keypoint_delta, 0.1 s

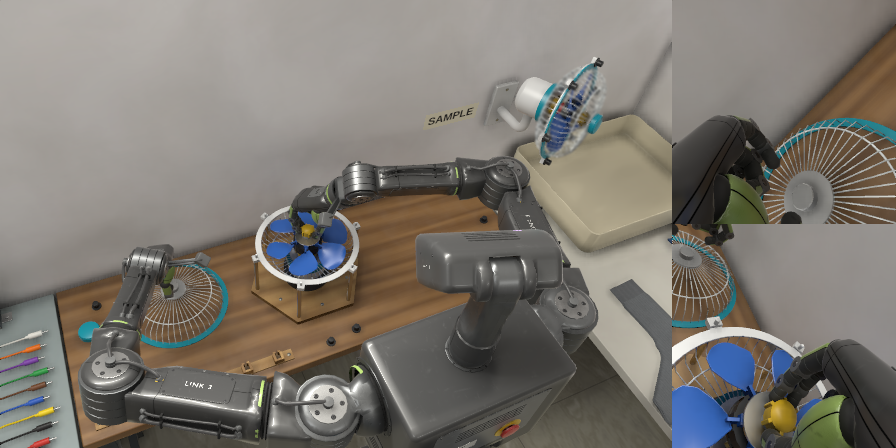R -3 1044 881, 0 100 0, -87 0 49, 23, tips 16 28 124, 24 64 125, 6 67 124, -10 40 65, -22 39 59. L -309 1130 790, 0 100 0, 20 0 -98, 25, tips 16 -19 107, 16 -75 108, 6 -43 74, -10 -40 66, -21 -39 59. Base. Camera 1222, 4 76 65, 100 -6 0

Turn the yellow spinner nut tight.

R499500502477499502525499497t502530488i497483494m499486494r500500497l501500498 L500500500501500496499500505t500500500i500500500m500500500r500500501l500500501 B500500500
